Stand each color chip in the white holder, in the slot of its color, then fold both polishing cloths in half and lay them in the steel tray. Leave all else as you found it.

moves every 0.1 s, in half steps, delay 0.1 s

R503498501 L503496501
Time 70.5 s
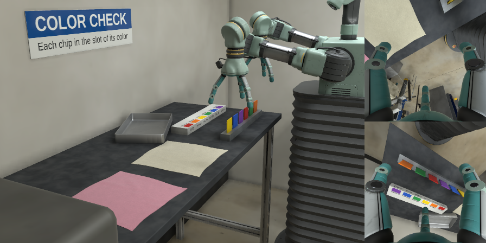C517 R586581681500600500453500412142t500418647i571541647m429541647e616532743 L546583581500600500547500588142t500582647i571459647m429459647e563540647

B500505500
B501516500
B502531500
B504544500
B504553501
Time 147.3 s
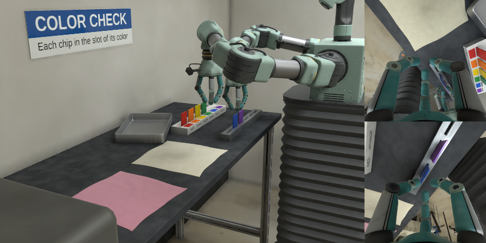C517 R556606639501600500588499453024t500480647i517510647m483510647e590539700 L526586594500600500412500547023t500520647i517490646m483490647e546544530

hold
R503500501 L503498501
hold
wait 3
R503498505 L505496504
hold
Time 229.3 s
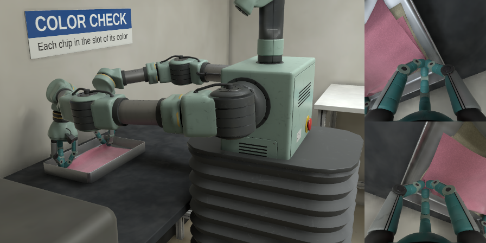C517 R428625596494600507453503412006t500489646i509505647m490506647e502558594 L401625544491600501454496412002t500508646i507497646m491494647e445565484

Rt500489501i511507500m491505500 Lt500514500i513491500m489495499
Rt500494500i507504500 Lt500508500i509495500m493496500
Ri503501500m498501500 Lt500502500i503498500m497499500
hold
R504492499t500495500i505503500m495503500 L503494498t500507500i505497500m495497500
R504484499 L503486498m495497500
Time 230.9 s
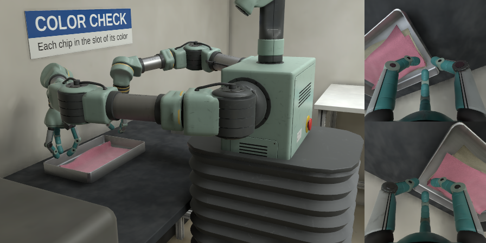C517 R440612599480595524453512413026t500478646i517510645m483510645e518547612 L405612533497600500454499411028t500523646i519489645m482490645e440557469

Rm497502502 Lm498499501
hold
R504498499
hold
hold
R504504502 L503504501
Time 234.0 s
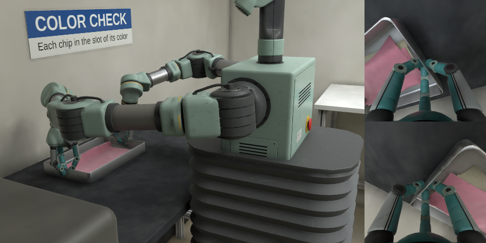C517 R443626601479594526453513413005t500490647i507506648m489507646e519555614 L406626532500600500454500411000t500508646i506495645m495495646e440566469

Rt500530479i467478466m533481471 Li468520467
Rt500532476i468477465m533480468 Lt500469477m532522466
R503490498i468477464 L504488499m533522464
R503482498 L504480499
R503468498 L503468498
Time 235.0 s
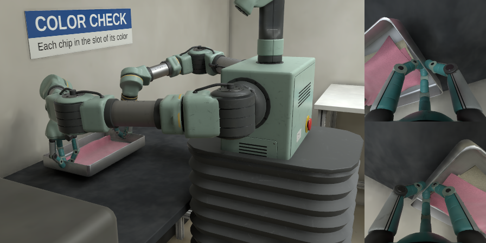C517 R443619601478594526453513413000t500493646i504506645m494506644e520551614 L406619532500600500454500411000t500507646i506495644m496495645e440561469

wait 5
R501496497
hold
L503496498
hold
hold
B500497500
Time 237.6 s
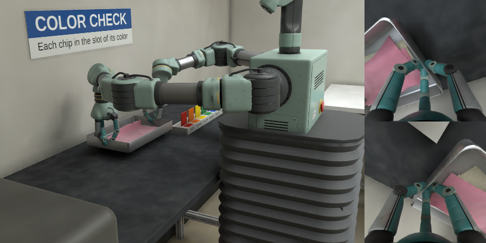C517 R467619646479594526452513413000t500493646i504506645m494506644e543551659 L430619577500600500454500411000t500507646i506495644m496495645e463561514

hold
hold
hold
hold
R501494494
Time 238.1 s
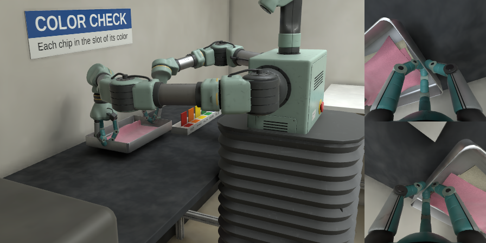C517 R467619647479594526452513413000t500493646i504506645m494506644e544551659 L430619578500600500454500411000t500507646i506495644m496495645e464561514

hold
hold
hold
R497496502500496500500 L505494497500496500500
R487496506500492500500 L507494496500492500500
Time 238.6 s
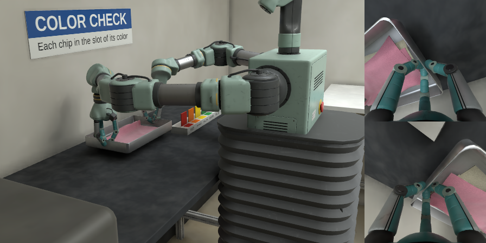C517 R467619647479594526452513413000t500493646i504506645m494506644e544551659 L430619577500600500454500411000t500507646i506495644m496495645e464561514

R471496517500484500500 L511494498500484500500
R462496533500478500500 L519496507500478500500
R464494565503472501500 L535496534500472500500
R478496594503472501500 L553496565500470500500
R498494619501474502500 L569494596500474500500
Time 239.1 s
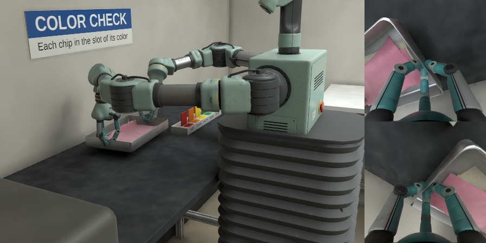C517 R460619653475594523465513407000t500493646i504506645m494506644e543553659 L433619580500600500466500406000t500507646i506495644m496495645e464562517

R516496631500478500500 L576494613500478500500
R527496631500482500500 L575496616500482500500
R532498620501486502500 L569498610500484500500
R530504595503490501500 L557504589
R523510571503492501500 L542510566501492502500
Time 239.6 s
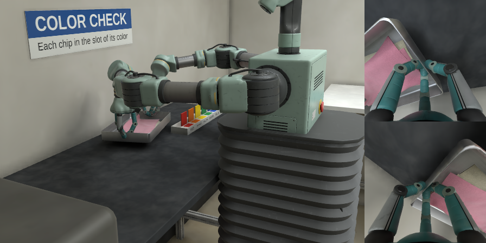C517 R463620679472594518478512403000t500493646i504506645m494506644e551556665 L447619602500600499481499402000t500507646i506495644m496495645e472562537

R516518542 L528520539
R510526522 L516528521
R506528508 L510528508
R504524502 L506524501
R503514498 L503514498
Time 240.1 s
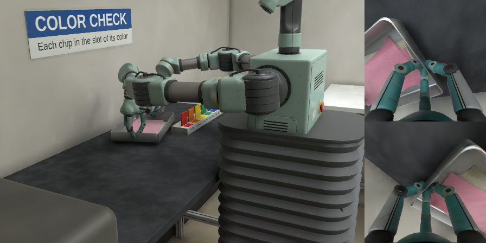C517 R466625687472594518481513403000t500493646i504506645m494506644e552560666 L451625610500600500483500401000t500507646i506495644m496495645e476566543

hold
hold
Lt500470478
hold
hold
R502496496
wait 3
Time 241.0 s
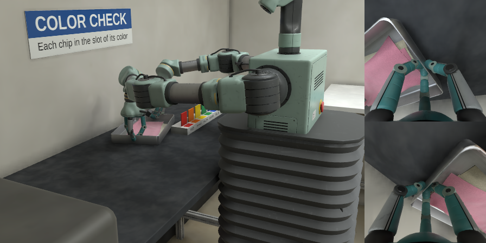C517 R466626688472594518481513403000t500493646i503506645m494506644e552560666 L452626610499600500483500401000t500507646i506495644m496495645e476567543

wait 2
Rm530480469 Lm532522464
Ri469477464m529480469 Li470520467
R502496496500500500500t500523485i477482477m521485480 L502498496t500478485i478515479m524517477
Rt500507496i495494495m505495495 Lt500493496i495505495m506506495
Rt500499500i504500500m496500500 Lt500501500i504500500m496500500
Rt500498500i506501501m495501501 Lt500502500i505499500m495499500
Rt500497500i506502501m494502501 Lt500503499i506499500m494499500
Rt500495499i506502500m494502500 Lt500504500i505498501m494498501
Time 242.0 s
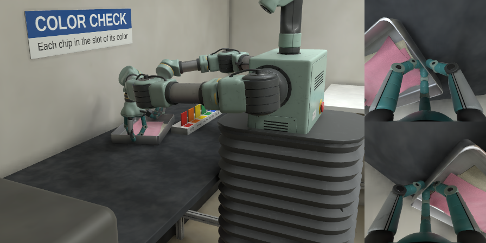C517 R466626687472594518481513403007t500490647i508508646m489507644e552560666 L452626610499600500483500401006t500511646i510493644m492493645e476567544

Rt500492499i509503500m492503501 Lt500508500i508497502m491497501
Rt500494500i507501501m495502502 Lt500506501i507497502m492498501
Rm498500502 Li503499502m495499501
hold
R502494496t500496501i503501501m498501501 L502496496t500504500i502499500m498499500
R502488496i502501500 L502486496i502499500
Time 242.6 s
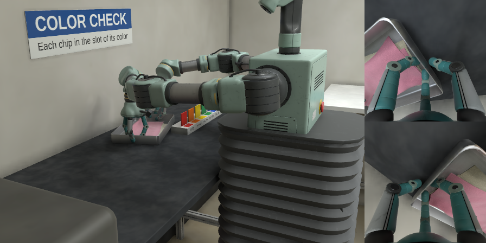C517 R466626687472594518481513403021t500482646i517509647m483509646e552560666 L452626610499600500483500401022t500518646i517490647m483491647e476567544

R502476496t500497500i502501500 L502472496
R503450498m499501500 L502448496i500500501m500499500
R507424496t500496500i504503500m497502500 L507424493t500505500i504497500m496497500
R518398488t500487500i511507500m490506500 L520400487t500514500i511493500m488493500
R536386478t500480500i517510500m483510500 L538386477t500521500i518490499m482489500
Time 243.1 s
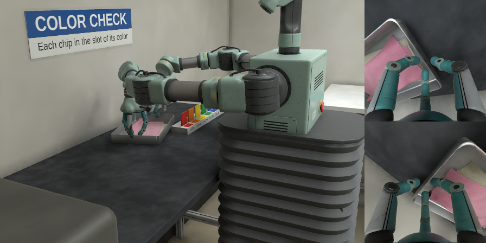C517 R466618687472594518481513403030t500477647i520511647m480511647e553554666 L452618610499600500483500401031t500524646i520488647m480488647e475560543

R559386466t500483500i515509500m485509500 L559386466m485491500
R576394459m490506500 L573394458t500509500i510495500
R578410458 L576410456
R568426462 L567426460
R550446471 L549448469
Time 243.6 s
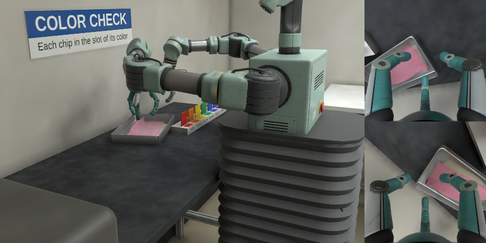C517 R478597681471594518481513403069t500458647i537521647m464521647e567542672 L464597604499600500483500401069t500543646i537479647m463479647e471548533

R533464481 L532466479
R518480488 L518482488
hold
hold
hold
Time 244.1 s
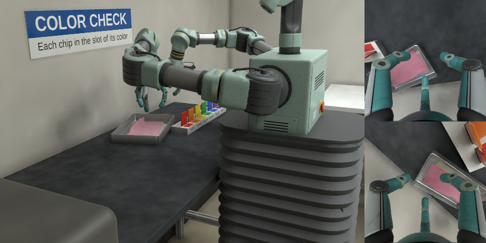C517 R483592678472594518481513403069t500457647i537521647m463521647e571539673 L469592601499600500483500401070t500543646i537479647m463478647e470546531

hold
hold
hold
L498498497
hold
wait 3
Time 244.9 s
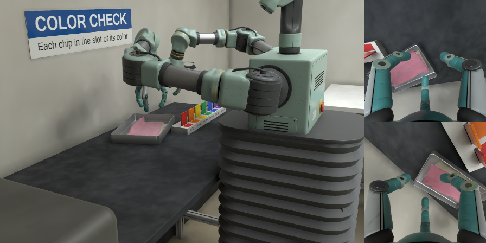C517 R484592678472594518481513403069t500457647i537521647m463521647e571539673 L469592601500600500483500401070t500543646i537479647m463478647e470546531

hold
hold
hold
hold
hold
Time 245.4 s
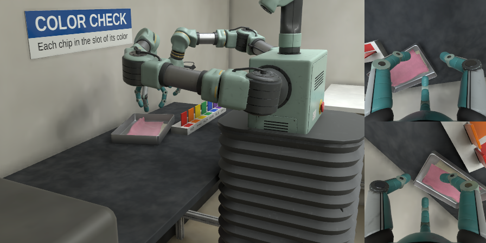C517 R484592678472594518481513403069t500457647i537521647m463521647e571539673 L469592601499600500483500401070t500543646i537479647m463478647e470546531

hold
hold
hold
hold
hold
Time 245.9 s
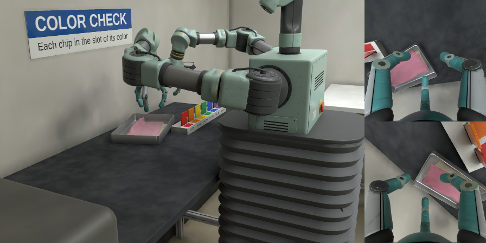C517 R484592678472594518481513403069t500457647i537521647m463521647e571539673 L469592601499600500483500401070t500543646i537479647m463478647e470546531

done
